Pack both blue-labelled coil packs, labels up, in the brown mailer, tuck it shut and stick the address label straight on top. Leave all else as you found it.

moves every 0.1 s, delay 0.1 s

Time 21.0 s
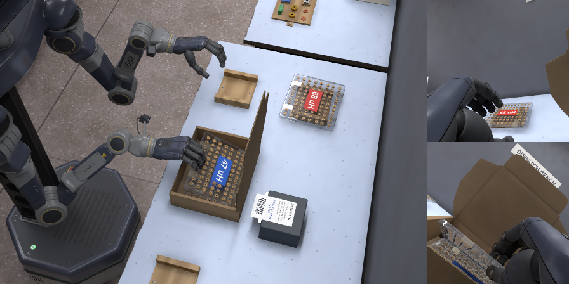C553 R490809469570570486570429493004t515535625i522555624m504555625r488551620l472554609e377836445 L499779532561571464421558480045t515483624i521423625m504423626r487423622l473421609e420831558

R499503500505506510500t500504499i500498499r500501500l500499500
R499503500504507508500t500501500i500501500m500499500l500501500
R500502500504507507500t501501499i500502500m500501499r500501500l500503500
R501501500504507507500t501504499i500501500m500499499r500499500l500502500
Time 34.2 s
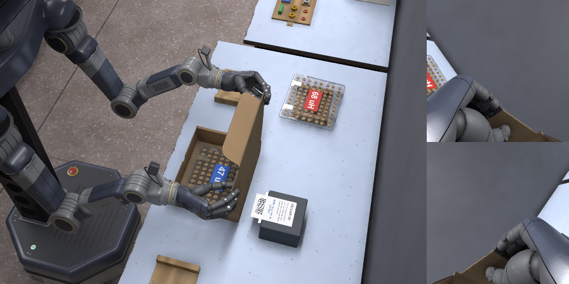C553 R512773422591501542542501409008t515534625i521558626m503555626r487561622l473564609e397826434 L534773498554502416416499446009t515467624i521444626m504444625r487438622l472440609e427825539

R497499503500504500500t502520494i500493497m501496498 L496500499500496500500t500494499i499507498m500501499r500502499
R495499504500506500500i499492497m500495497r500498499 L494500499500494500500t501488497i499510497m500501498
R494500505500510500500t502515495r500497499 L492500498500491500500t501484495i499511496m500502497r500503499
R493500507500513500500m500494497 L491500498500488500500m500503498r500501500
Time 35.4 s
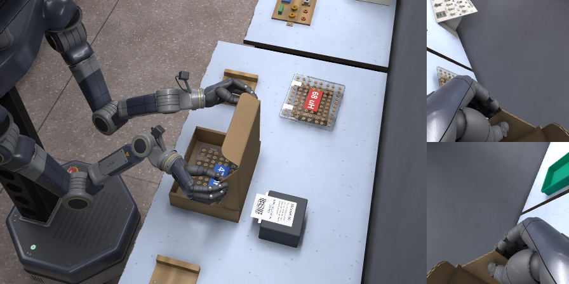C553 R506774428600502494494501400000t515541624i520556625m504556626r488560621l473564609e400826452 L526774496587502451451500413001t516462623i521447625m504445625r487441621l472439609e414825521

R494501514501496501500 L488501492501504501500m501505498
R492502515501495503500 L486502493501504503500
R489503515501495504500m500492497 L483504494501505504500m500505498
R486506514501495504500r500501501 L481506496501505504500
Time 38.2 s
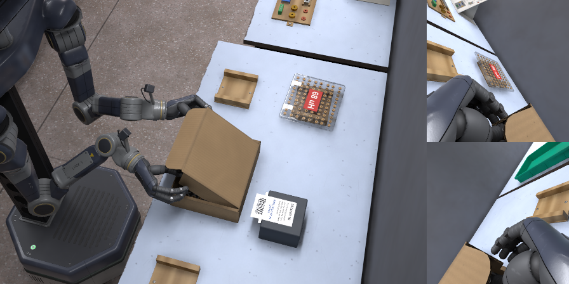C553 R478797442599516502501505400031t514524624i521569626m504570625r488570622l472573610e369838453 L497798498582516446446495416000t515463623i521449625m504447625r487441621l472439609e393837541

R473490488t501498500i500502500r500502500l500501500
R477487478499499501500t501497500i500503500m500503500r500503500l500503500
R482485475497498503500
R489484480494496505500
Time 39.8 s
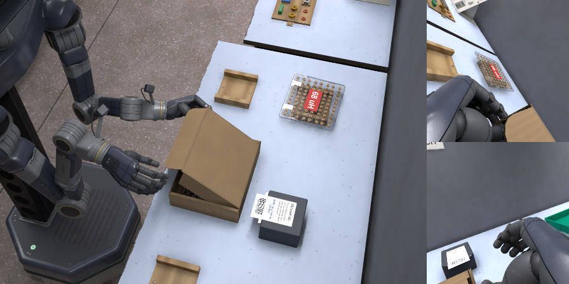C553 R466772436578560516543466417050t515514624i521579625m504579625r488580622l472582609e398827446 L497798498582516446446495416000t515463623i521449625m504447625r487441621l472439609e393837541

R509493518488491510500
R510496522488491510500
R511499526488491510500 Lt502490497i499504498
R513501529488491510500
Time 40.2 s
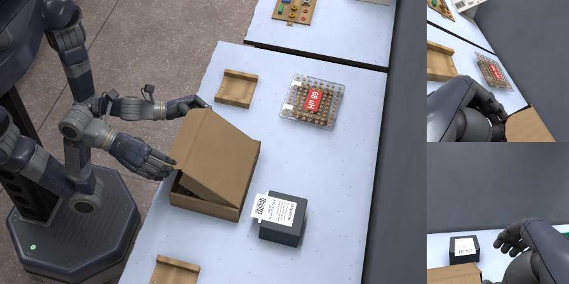C553 R469770443566574513560459431050t515514624i521579625m504579625r488580622l472582609e409819445 L497798498582516446446495416000t515463623i521449625m504447625r487441621l472439609e393837541

R514502531488491510500
R514503531488491510500
R513504532488491510500
R513504532487491510500
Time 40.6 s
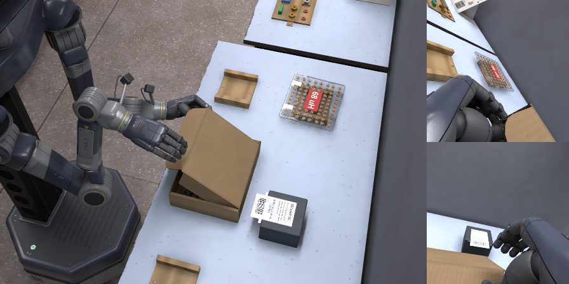C553 R475771456551586506575459448050t515514624i521579625m504579625r488580622l472582609e416812448 L497798498582516446446495416000t515462623i521448625m504447625r487441621l472439609e393837541

R514504532487491510500
R514504532488491510500
R512503530489491509500
R507502518494495505500 Li500506499m500505498
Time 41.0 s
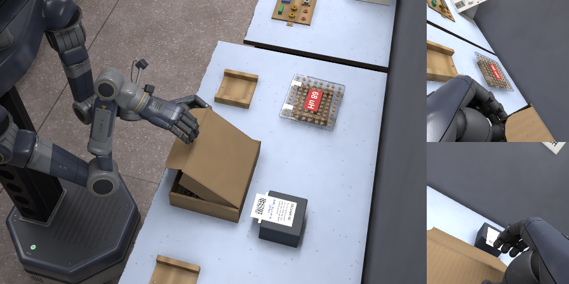C553 R481773470537593494587463467050t515514624i521579625m504579625r488580622l472582609e422805453 L497798498582516446446495416000t515462623i521448625m504447625r487441621l472439609e393837541

R502501506498498501500
hold
hold
R499499499 Lt502489497
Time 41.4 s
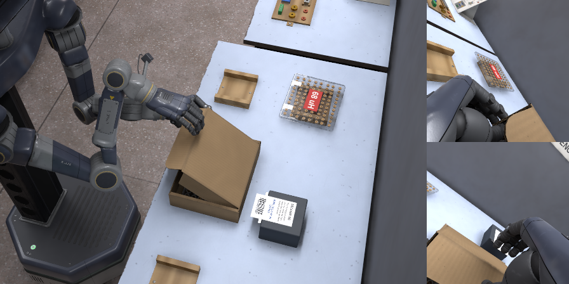C553 R483774475533594490590465474050t515514624i521579625m504579625r488580622l472582609e423803455 L497798498582516446446495416000t516463624i521449626m504448625r487441621l472439609e393837541

hold
R499499499
R499499499
R499499499
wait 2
R499507500 Lt502487495
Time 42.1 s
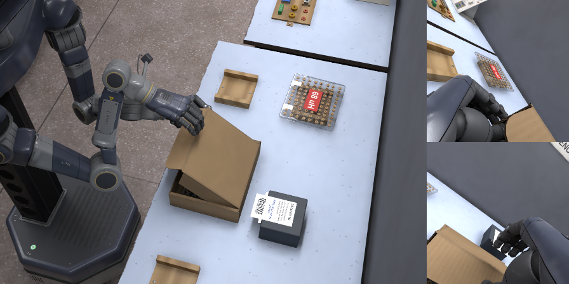C553 R483774474533594490590465474050t515514624i521579625m504579625r488580622l472582609e423803454 L497798498582516446446495416000t516463624i522449626m504448625r487441621l472439609e393837541

R500514499 Lt502486494i499506497m500505497
R500516499 Lt502484494i499508497m500506497
R500515499500501500500 Lt501488496i499506498m500505498
R499509499 Lt501496499i500502499m501502499
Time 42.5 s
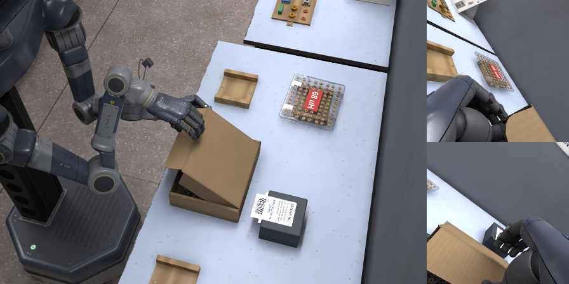C553 R483779474533594490590465474050t515514624i521579625m504579625r488580622l472582609e420807454 L497798498582516446446495416000t516462623i521449625m504448625r487441621l472439609e393837541

R499503500 Lt500501500i500499500m500499500r500499500l500499500
Lt500502500i500497500m500497500r500497500l500498500
Lt500503500i500496500m500496500r500496500l500496500
Lt500504500i500496500m500496500r500495500l500495500
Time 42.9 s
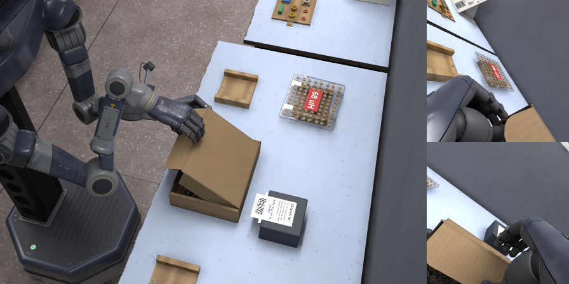C553 R483781474533594490590465473050t515515624i521579625m504579625r488580622l472582609e419809453 L497798498582516446446495416002t515464624i522448626m504447625r487441621l472439609e393837541

Lt500508500i500488500m500490500r500492501l500492500
Lt500505500r500495501l500496500
Lr500499501l500499500
hold
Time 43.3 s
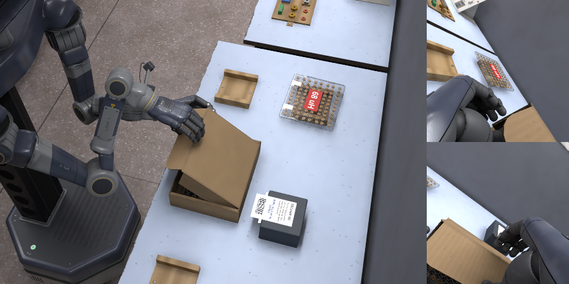C553 R483781474533594490590465473050t515515624i521579625m504579625r488580622l472582609e419809453 L497798498582516446446495416016t515470624i522439626m504439625r487434621l472432609e393837541

L497499501t500504501i500496500m500496501r500498500l500497500
L486497504t500512501i500489500m500488501r500489500l500490500
L475495508t500511500l500490500
Rt499499500 L476492516l500493500
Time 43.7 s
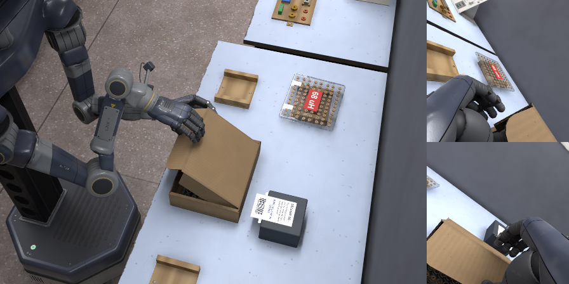C553 R483781474533594490590465473050t515514624i521579625m504579625r488580622l472582609e419809453 L495797499582516446446495416030t515475625i522430626m504431626r487430622l472428609e392837543

L484490525t500492500i499506500m500506500r500506500l500506500
Rt500499500 L495489531501501501500t500492500i499506500m500506500r500505500l500506500
Rt501500500 L506489532502503501500i500506500m500506500r500506500l500506500
L518492521504507502500t500495500i500506500m500506500r500506500l500505500
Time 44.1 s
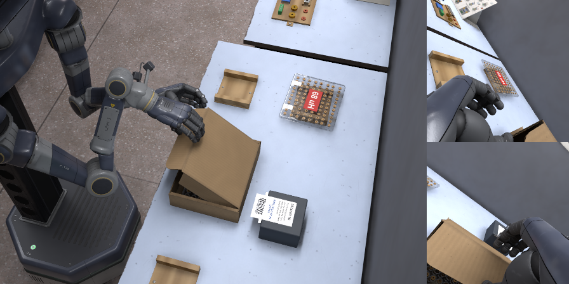C553 R483781474533594490590465473050t515514624i521579625m504579625r488580622l472582609e419809453 L488794507582517445445495416036t515478625i521427626m504427626r487427622l472426609e388838549

L528495507506511503500i500506500m500506500l500505500
L535497498508513504500t500496500i500506500m500506500r500506500l500505500
Rt500501500 L538498494509514505500t500496500i500506500m500506500r500506500l500505500
L539498492509515505500t500496500i500506500m500506500r500506500l500505500
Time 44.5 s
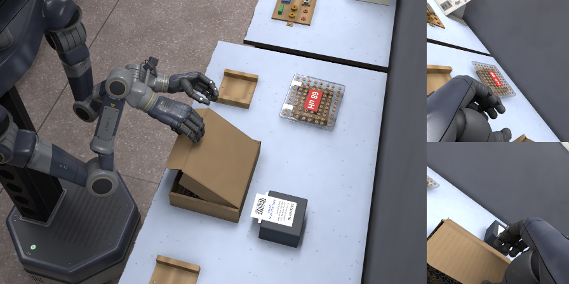C553 R483781474533594490590465473050t515514624i521579625m504579625r488580622l472582609e419809453 L497792514574524437435498424022t515472625i521435626m504435626r487434622l472432609e394837543

L539498491509516504500t500495500i500506500m500506500r500506500l500505500
L539498491509516504500t500495500i500506500m500507500r500506500l500505500
Rt499501500 L538499490509515505500t500495500i500506500m500507500r500506500l500505500
L534501487509515505500t499495499i500507499m500507499r500506500l500505500
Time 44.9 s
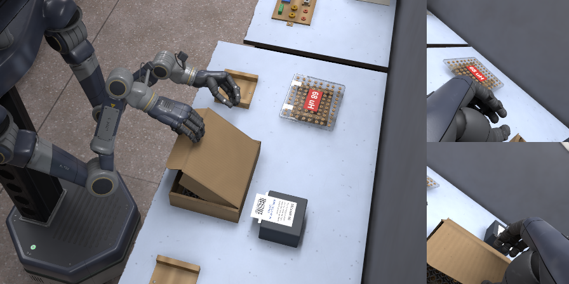C553 R483781474533594490590465473050t515514624i521579625m504579625r488580622l472582609e419809453 L516792509553539425418503443008t516466625i521443626m504443626r487442622l472439609e413831534

L530503483509515505500t499495500r500505499l500505500
L526505479509515505500t500495500l500505500
L522507476509515505500t500496500i500501500
L517510472509515505500i500502500
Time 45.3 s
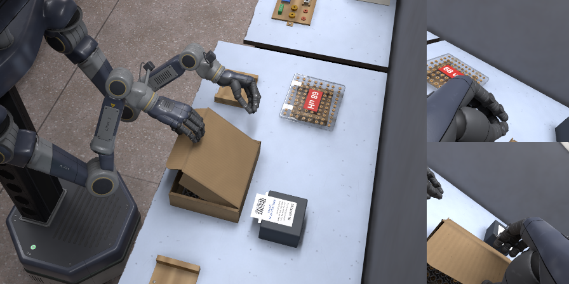C553 R483781474533594490590465473050t515514624i521579625m504579625r488580622l472582609e419809453 L530793503532553421407502464000t515461625i521449625m504450625r487448621l472445609e430821532

L514511469509515505500t501492497i500506498m501502499
L512512468509515505500t502487495i499509497m501503499
Rt500500501 L512512468509515505500i499507497
L512513467509515505500t501496499i499503499m500501500
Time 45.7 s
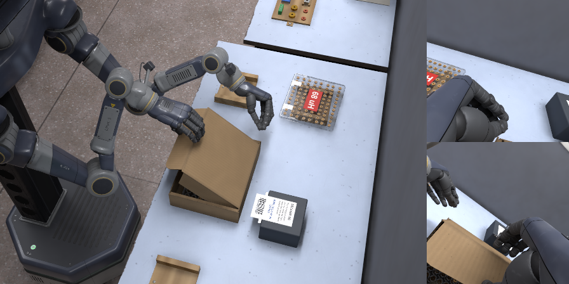C553 R483781474533594490590465473050t515514624i521579625m504579625r488580622l472582609e419809453 L536798490509565424401498487000t515458624i521449626m504451625r487449621l473447609e441810531

L511513468509514504500t501498499
L509513470508513503500t500498499i500503499m500500499
L506514472507511503500i500503499
Rt500500499 L499517476505507502500
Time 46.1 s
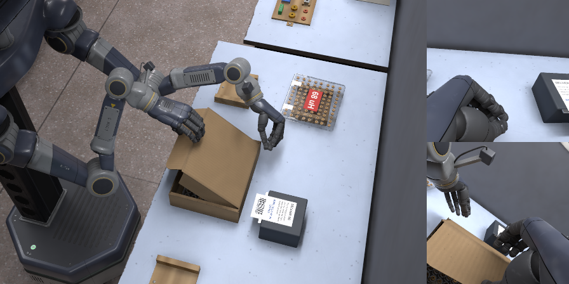C553 R483781474533594490590465473049t515515625i521579625m504579625r488580622l472582609e419809453 L541805477488574434401492508000t515459624i521449626m504451625r487449621l473447609e450796529

R499501500 L492519481503503501500
R498507499501500501500 L488521485
R497514499e493508494 L488519487500500500500
R498517499t500499500 L492512492
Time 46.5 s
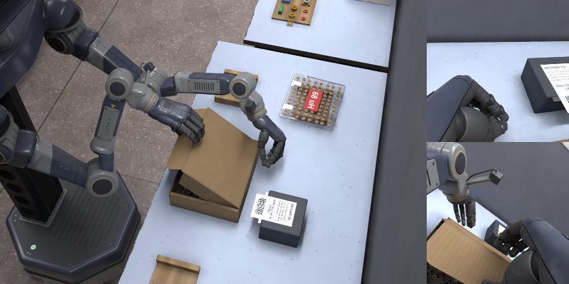C553 R483783474533594491590466473049t515515624i521579625m504579625r488580622l472582609e419809453 L539813468482577438402489515000t514459624i521449626m504450625r487449621l473447609e450794527

R499516499499500499500
R500515499499500497500t499500500
R500515499499500496500 L499499500
R501515499498500493500
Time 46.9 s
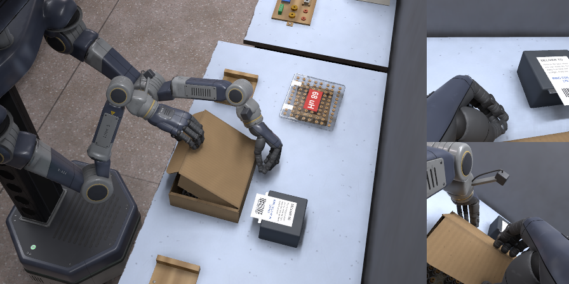C553 R483789474534593490589464473052t515513624i521579625m504580625r488580622l472582609e414815451 L537816466482577438402489515000t514459624i521449626m504450625r487449621l473447609e448796526

R502514499497500491500t500503500
R502513499497500490500t500503500r500498500l500497500
R502512499497500489500t500507500i500497500m500498500r500495500l500494500
R503511499496500488500t501509500i500496500r500495500l500495500
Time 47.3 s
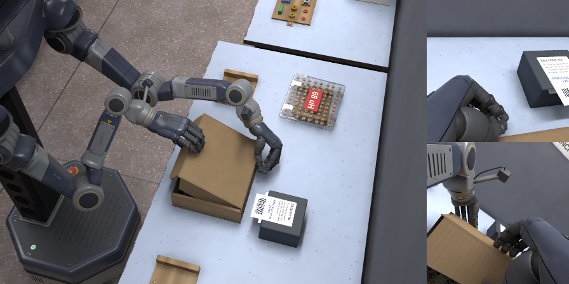C553 R484795473545588487585453474053t515512624i521579625m504580625r488580622l472581609e406822449 L537816466482577438402489515000t514459624i521449626m504450625r487449621l473447609e448796526

R503511498496500489500r500496500
R503507499498500493500t501508499i500497500m500498500r500499500l500498500
R502503499t500508499i500497500m500498500r500499500
Rt500506499i500498500
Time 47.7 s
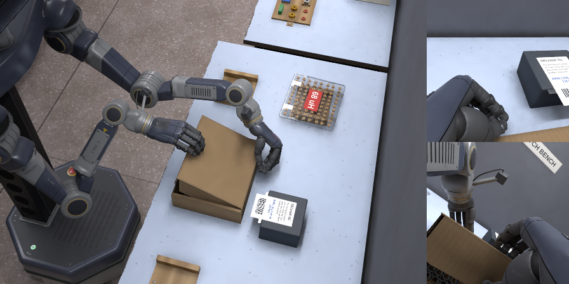C553 R485798473558580483577440477048t515514625i521577625m504578625r488575622l472576609e396828447 L537816466482577438402489515000t515458624i521449626m504450625r487449621l473447609e448796526

Rt500504500i500499500
R501502499t500503500m501500500
R501508498499500497500t500501500m501500500
R501513497498500495500t500501500m500499500
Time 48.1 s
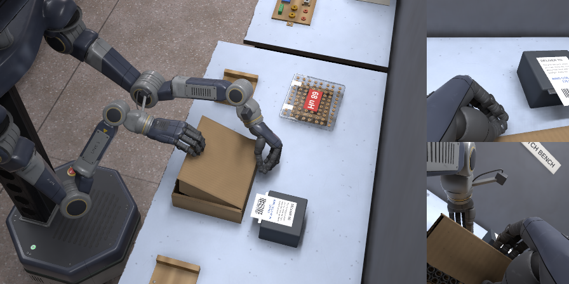C553 R485798473558580483576440477048t515514624i521576625m504577625r488575622l472575609e396828447 L537816466482577438402489515000t515458624i521449626m504450625r487449621l473447609e448796526

R501512498499500496500m499500500
R500510499 Li500502499
R499509499499500499500 Lt500498499
R499508499t500502500r500501500l500502500
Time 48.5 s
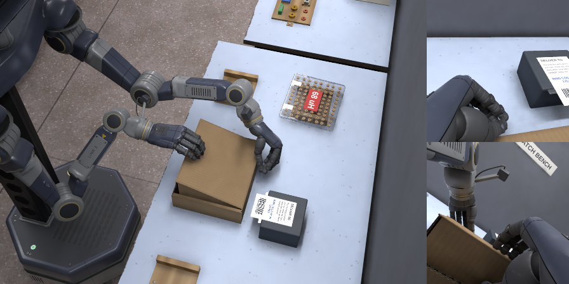C553 R485803473562576482573435478049t515512624i521576625m504577625r488575622l472575609e390831446 L537816466482577438402489515000t515458624i521448626m504450625r487449621l473447609e448796526

R497506499502500506500t500501500r500501500l500501500
R496505500504500513500t500499500i500501500 L500497501m500501500
R495504501505500517500t500496500i500501500m500501500r500501500l500501500 L507484507t500503500i500498500m500496501r500496501l499496501
R493504501504500516500t500495500i500502500m500502500r500503500l500503500 L514470514500500499500t500504500i500497500l500496500
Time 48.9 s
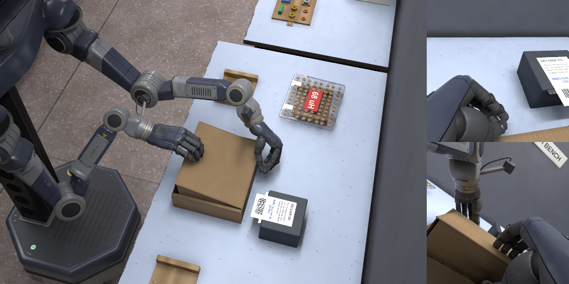C553 R484806473553583485580445477051t515513624i521578625m503579625r488576622l472576609e391831446 L537816466482577439402488515000t515459624i522448626m504450625r487449621l473447609e449795526

R491510503502500509500t500498500i500502500 L511467517500503496500t500511500i501488500m500487501r500489500l500489500
R491519503t500499500 L504472516500507493500t500510501i500489500
R493521502500500499500 L498477516500511491500m500492500r500493500l500492500
R497517501500500498500 L494480515499514489500i499498500
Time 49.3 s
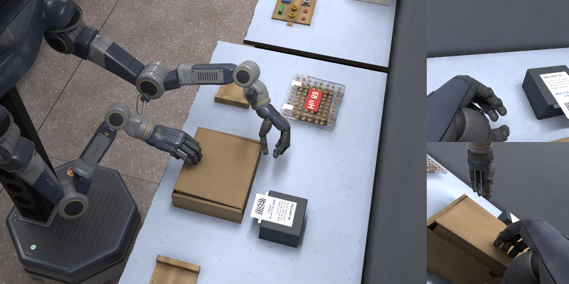C553 R480811474543589488586455475057t515510624i521581625m503583625r488579622l472579609e393830447 L542803473483578440403496522016t514468624i522438626m504438626r487438621l472436609e453788529

R499510500500500498500i500499500m500496499 L492483515499515488500i499500500
R499502500t500506500i500496500m501495500r500496500l500498500 L491485514500515488500
R498487497i500495500 L491487513500514488500
R498473493t500510500i500491500m500491500r500495500l500494500 L490489512500514488500
